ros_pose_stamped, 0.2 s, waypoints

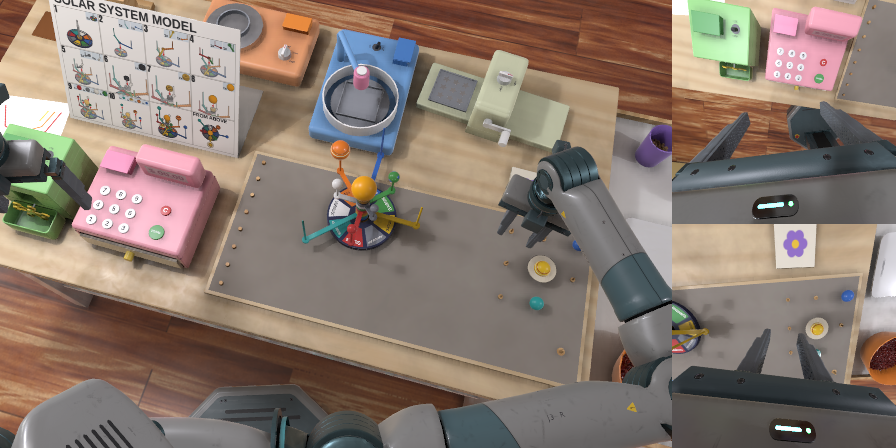R 466 -591 133, 0 1 -100, -50 -87 -1, 48. L 492 246 305, 0 0 -100, 0 -100 0, 128. Base. Camera 83 -232 1177, 37 -1 -93, -4 -100 -1
right_pose: {position: {x: 0.4664, y: -0.5910, z: 0.1328}, orientation: {x: -0.967, y: 0.256, z: -0.001, w: 0.003}}
right_gripper: {position: 0.0480}
left_pose: {position: {x: 0.4923, y: 0.2461, z: 0.3049}, orientation: {x: -1.000, y: 0.000, z: 0.000, w: 0.001}}
left_gripper: {position: 0.1280}
base: {forward: 0.0000, left: 0.0000, turn_left: 0.000}

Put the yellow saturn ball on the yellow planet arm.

right_pose: {position: {x: 0.4338, y: -0.6506, z: 0.1003}, orientation: {x: -0.913, y: 0.408, z: -0.002, w: -0.001}}
left_pose: {position: {x: 0.4924, y: 0.2461, z: 0.3049}, orientation: {x: -1.000, y: 0.000, z: 0.000, w: 0.001}}
base: {forward: -0.0001, left: 0.0000, turn_left: 0.000}
